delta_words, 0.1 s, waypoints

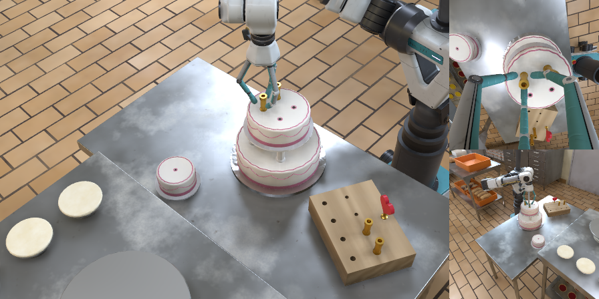R 44 1040 1114, 0 100 0, 100 0 0, 31, tips 0 -22 200, 19 11 199, -19 11 199. Base. Camera 1292, -4 74 67, 100 6 0

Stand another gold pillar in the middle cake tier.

R right 2 up 33 near 3 tipaway 0 close 1i499500500m500500500 B500500500
